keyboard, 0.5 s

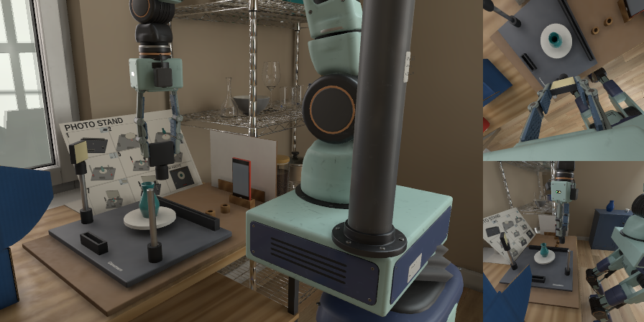R -178 183 814, -1 100 1, 86 0 51, 55. Base. Camera 1189, 0 26 97, 100 1 0

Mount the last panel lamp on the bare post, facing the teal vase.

> a7 r7 s61 e12 x13
